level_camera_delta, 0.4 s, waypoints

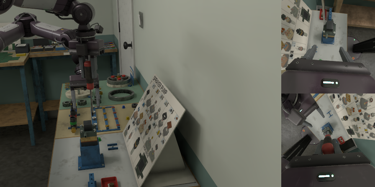R -188 312 1106, 1 100 -1, 95 -1 -33, 29. L -223 458 1188, 10 82 -57, -98 0 -18, 78. Base. Camera 646, -1 33 94, 100 3 0

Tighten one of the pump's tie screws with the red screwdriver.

R501508504501497500471 L501500498500500500500 B500500500
